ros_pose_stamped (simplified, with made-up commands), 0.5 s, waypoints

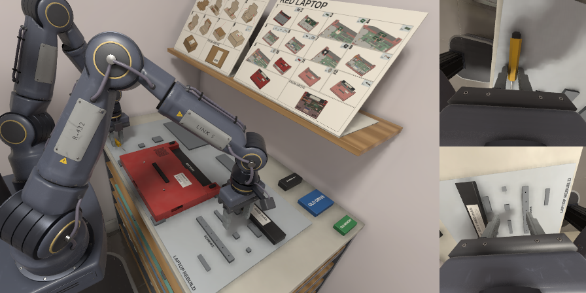R 463 -336 103, 0 0 -100, -100 2 0, 58. L 327 298 20, 0 0 -100, 99 15 0, 23. Base. Camera 134 -632 620, 53 64 -55, 81 -58 10
right_pose: {position: {x: 0.4633, y: -0.3363, z: 0.1030}, orientation: {x: -0.701, y: 0.713, z: 0.001, w: 0.002}}
right_gripper: {position: 0.0578}
left_pose: {position: {x: 0.3272, y: 0.2980, z: 0.0199}, orientation: {x: 0.653, y: 0.758, z: -0.001, w: 0.000}}
left_gripper: {position: 0.0228}
base: {forward: 0.0000, left: 0.0000, turn_left: 0.000}

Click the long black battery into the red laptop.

right_pose: {position: {x: 0.4831, y: -0.3258, z: 0.0980}, orientation: {x: -0.701, y: 0.713, z: 0.001, w: 0.002}}
left_pose: {position: {x: 0.3272, y: 0.2980, z: 0.0449}, orientation: {x: 0.656, y: 0.755, z: 0.001, w: 0.003}}
left_gripper: {position: 0.0267}
base: {forward: 0.0000, left: 0.0000, turn_left: -0.001}
